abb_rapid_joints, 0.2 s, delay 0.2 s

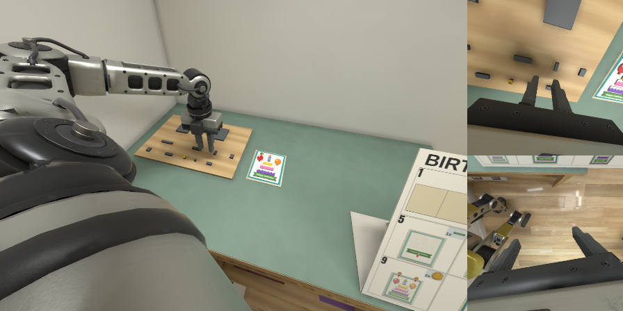R joints 130 71 -124 132 -78 85 11, 319 -271 1037, 0 0 -100, 71 -71 0, 100. L joints 45 91 -62 100 -90 72 41, 341 483 905, 0 -4 -100, 53 -85 4, 26. Torso joints 446. Base. Head 49 44. Camera 94 62 1324, 47 55 -69, 75 -66 0
T_ROB_R: MoveAbsJ [130.4,71.4,-124.1,131.7,-77.9,85.4,11.1], vmax, fine, tool0;
T_ROB_R: g_MoveTo 99.7;
T_ROB_L: MoveAbsJ [44.8,91.0,-61.8,100.4,-90.0,72.5,41.0], vmax, fine, tool0;
T_ROB_L: g_MoveTo 25.6;
Set_torso [446.5];
Set_base [0.0,0.0,0.0];
Set_head [49.0,43.7];

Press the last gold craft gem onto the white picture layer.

T_ROB_R: MoveAbsJ [130.6,71.3,-123.9,131.6,-77.7,85.6,11.1], vmax, fine, tool0;
T_ROB_L: MoveAbsJ [42.9,102.0,-68.9,103.3,-86.5,63.4,33.3], vmax, fine, tool0;
Set_torso [445.1];
Set_base [-0.1,0.0,0.0];
Set_head [48.9,43.7];
